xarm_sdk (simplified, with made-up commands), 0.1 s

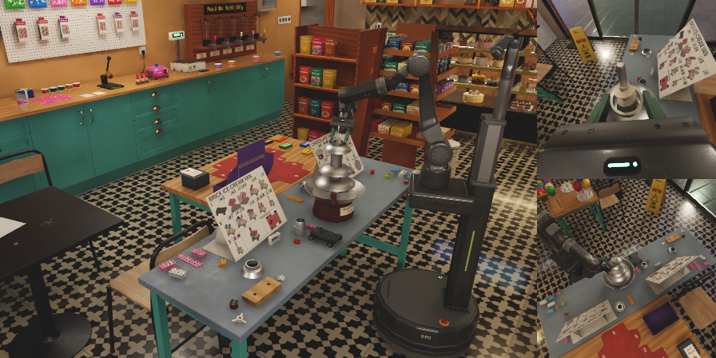R 531 170 390, 7 82 -57, 100 -9 0, 57. Base. Camera 262 2199 1093, 26 -87 -41, -96 -29 0
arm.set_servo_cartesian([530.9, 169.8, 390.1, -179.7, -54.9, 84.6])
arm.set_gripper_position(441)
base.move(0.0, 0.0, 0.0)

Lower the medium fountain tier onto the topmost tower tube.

arm.set_servo_cartesian([530.7, 169.5, 377.5, -179.9, -54.9, 84.7])
arm.set_gripper_position(364)
base.move(0.0, 0.1, 0.0)
